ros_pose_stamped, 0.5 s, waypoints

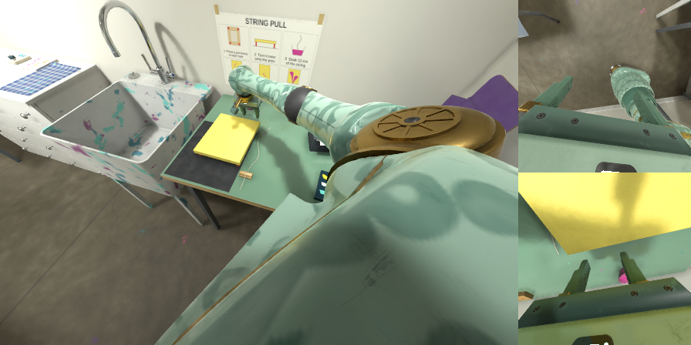R 590 -549 55, 13 -32 -94, 93 38 0, 56. L 326 378 226, 0 0 -100, 0 -100 0, 110. Base. Head -49 55. Camera 107 -54 563, 38 -43 -82, -75 -66 0
right_pose: {position: {x: 0.5900, y: -0.5487, z: 0.0550}, orientation: {x: 0.550, y: 0.816, z: -0.097, w: 0.145}}
right_gripper: {position: 0.0556}
left_pose: {position: {x: 0.3260, y: 0.3780, z: 0.2256}, orientation: {x: -1.000, y: 0.000, z: -0.001, w: 0.001}}
left_gripper: {position: 0.1100}
base: {forward: 0.0000, left: 0.0000, turn_left: 0.000}
head: {pan: -0.852, tilt: 0.961}

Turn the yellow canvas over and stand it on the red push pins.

right_pose: {position: {x: 0.5877, y: -0.5309, z: 0.0400}, orientation: {x: 0.541, y: 0.821, z: -0.099, w: 0.152}}
left_pose: {position: {x: 0.3254, y: 0.3784, z: 0.2265}, orientation: {x: -1.000, y: 0.000, z: 0.001, w: 0.000}}
base: {forward: 0.0000, left: -0.0005, turn_left: 0.000}
head: {pan: -0.850, tilt: 0.961}
